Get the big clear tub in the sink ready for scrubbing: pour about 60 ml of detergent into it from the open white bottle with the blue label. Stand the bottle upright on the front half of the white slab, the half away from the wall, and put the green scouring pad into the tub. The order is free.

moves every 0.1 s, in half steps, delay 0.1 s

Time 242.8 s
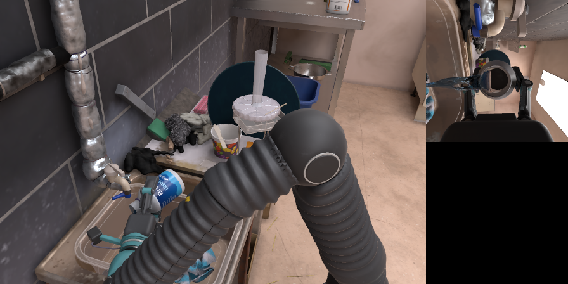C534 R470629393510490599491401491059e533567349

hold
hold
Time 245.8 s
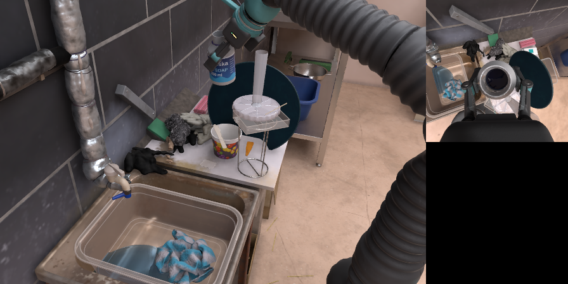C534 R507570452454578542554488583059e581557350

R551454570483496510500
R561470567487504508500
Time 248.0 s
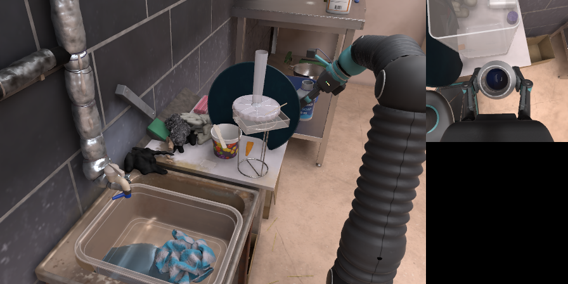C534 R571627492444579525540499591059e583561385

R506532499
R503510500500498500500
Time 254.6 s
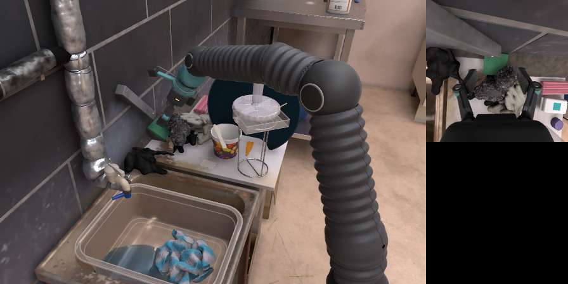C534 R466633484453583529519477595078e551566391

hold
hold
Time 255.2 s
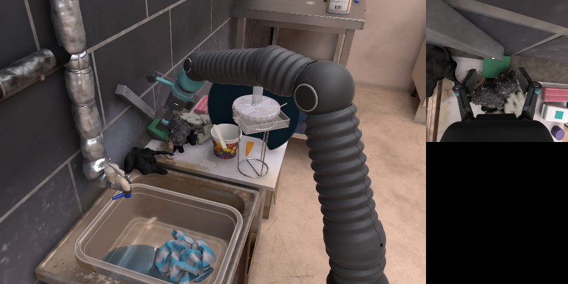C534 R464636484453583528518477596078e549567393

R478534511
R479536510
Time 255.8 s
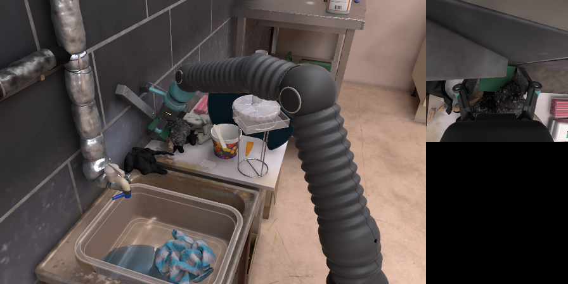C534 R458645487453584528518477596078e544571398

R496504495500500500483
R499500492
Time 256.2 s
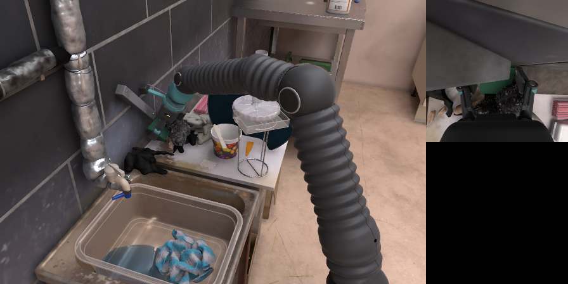C534 R458645486453583529518477595062e544570397

R494504488497500500490
R492502490497498500490
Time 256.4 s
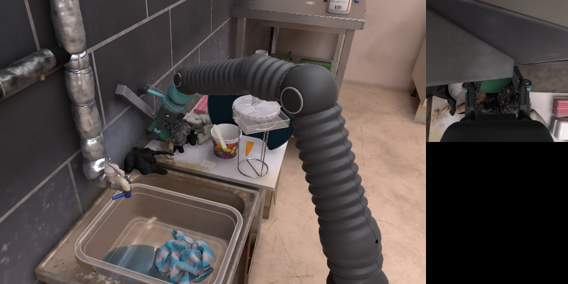C534 R458645485453583530519476595055e545570396

R492500487497498500490
R491500484497498500490
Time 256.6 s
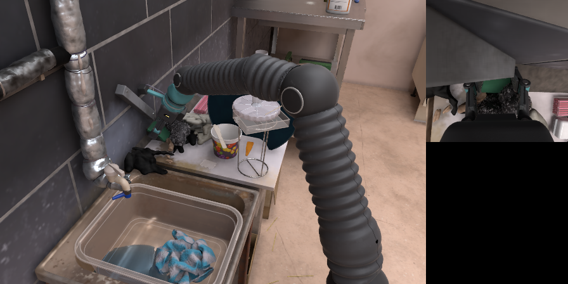C534 R458645484453583530519477595053e545569396

R492498487497498500490
R492498487497498500490
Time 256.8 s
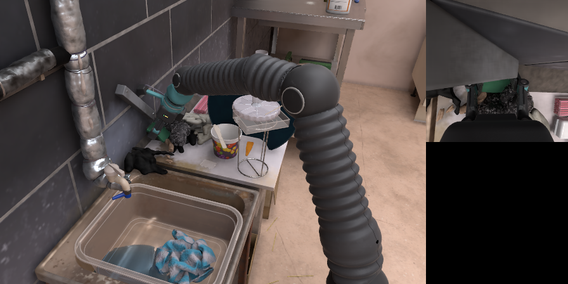C534 R457644483453583529519477595044e545569395

R494498488497498500490
R494498491499498502490
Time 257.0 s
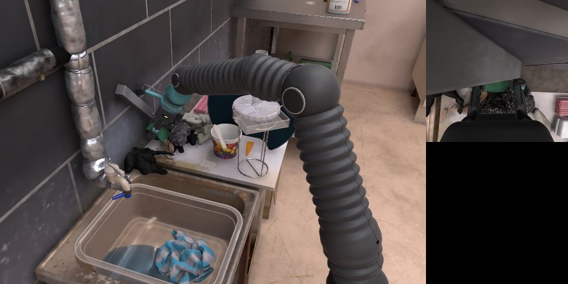C534 R457644481453584529518477596035e545569394

R495498494
R495500494500500500497
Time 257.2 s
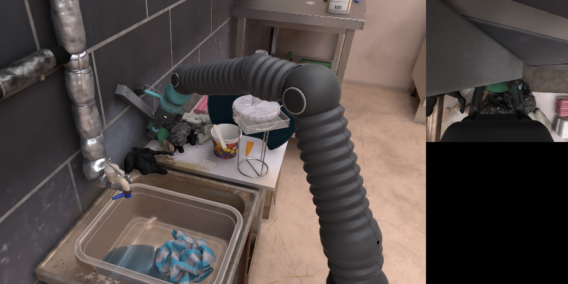C534 R457643481453583529518477596031e545569394

R496498495
R497492493
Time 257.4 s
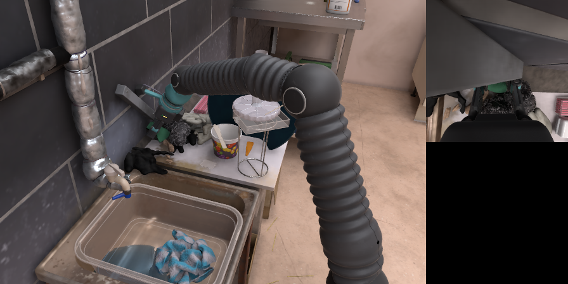C534 R457643481453583529519477596030e545569394

R499484492
R504468488
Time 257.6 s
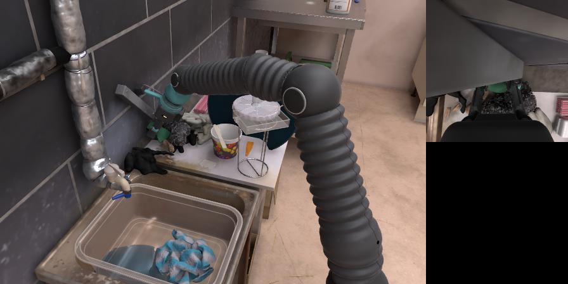C534 R457643481453584528518478596029e545569394

R508450481
R514428476503498502497
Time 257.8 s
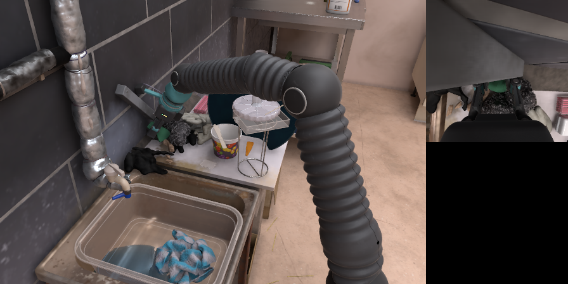C534 R458641479454585527518479596029e546568393

R518414474503498502509
R500502497500498503500
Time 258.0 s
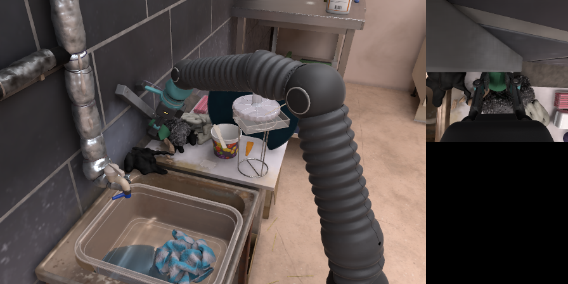C534 R459640479455585527519479596029e547567392

R498502499
R498502499
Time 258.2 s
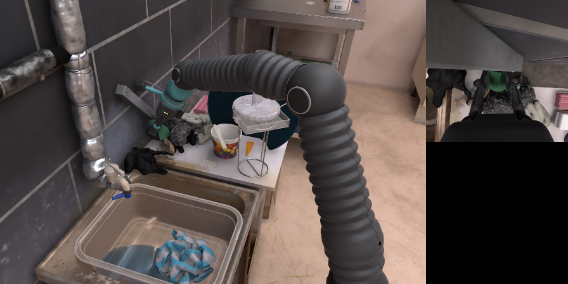C534 R458641478455585526519480596026e546568393

hold
hold
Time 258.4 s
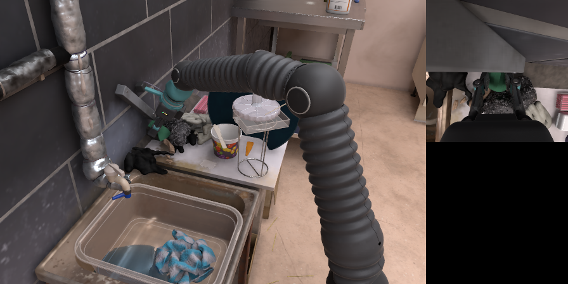C534 R458641478455585527518480596028e546568392

R504496498502500501500
R506490492503500502500
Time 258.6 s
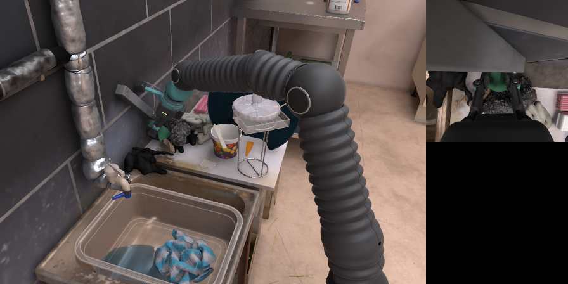C534 R458640478454585527518480596028e547567392

R511482481503498502500
R513474470503498502500
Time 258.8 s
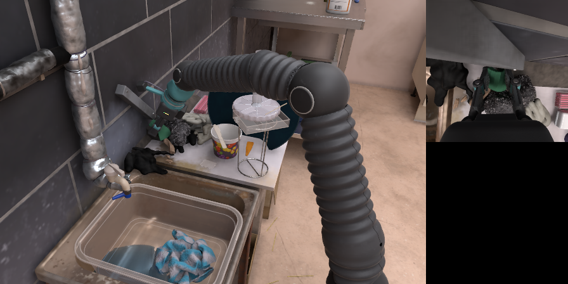C534 R459639476453584528518478596028e548566390

R517458468503500502500
R520448468
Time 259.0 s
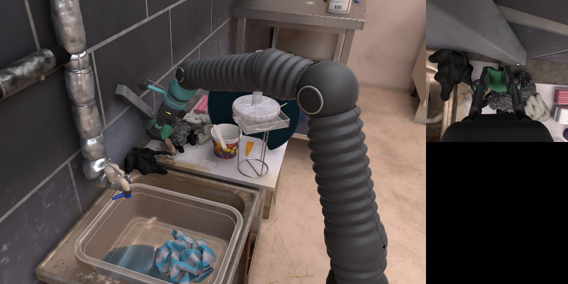C534 R461635473452583529518477596028e551564386

R521448470
R517456475
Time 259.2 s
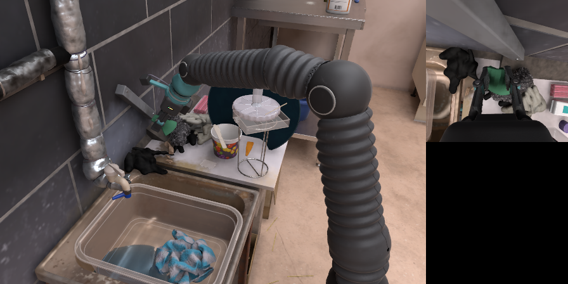C534 R464629470452583529519477596028e555562382

R509476487
hold
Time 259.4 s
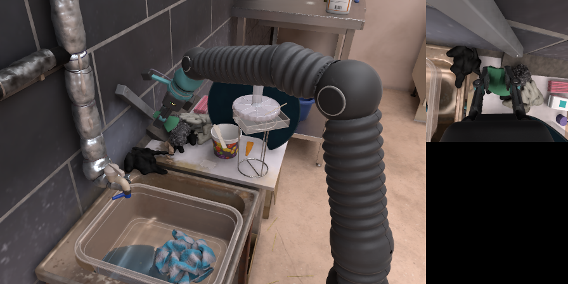C534 R465625468452583529519477596028e556561380

R498502499
hold
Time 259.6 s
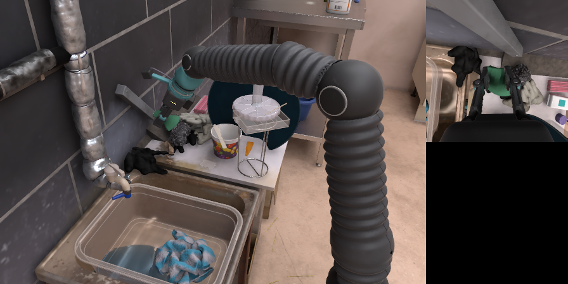C534 R465626468452583529518477596028e556561380

hold
hold
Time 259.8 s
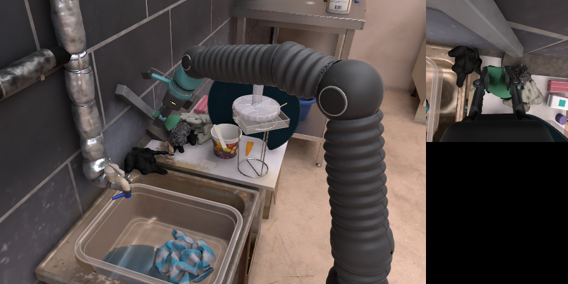C534 R465626468452583529518477596028e556561380

hold
R504498488497504500500
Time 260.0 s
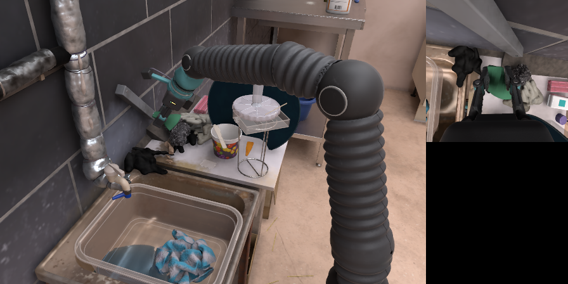C534 R465626468452583529518477596028e556561380

R505494472493508503500
R508490447491516506500
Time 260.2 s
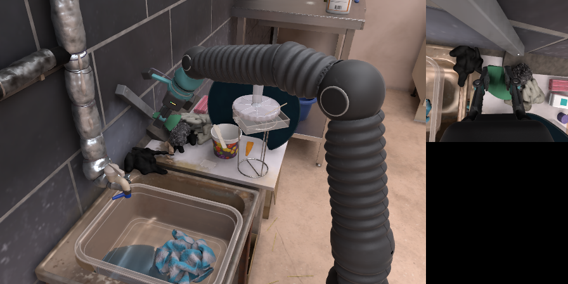C534 R465625465453583528521480596028e557561379

R511490428485524507500
R512488416483528507500
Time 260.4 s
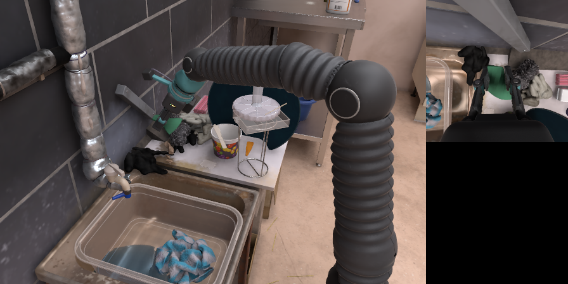C534 R466624457453583529530485594028e561559373

R512488413483530507500
R514494410484526506500
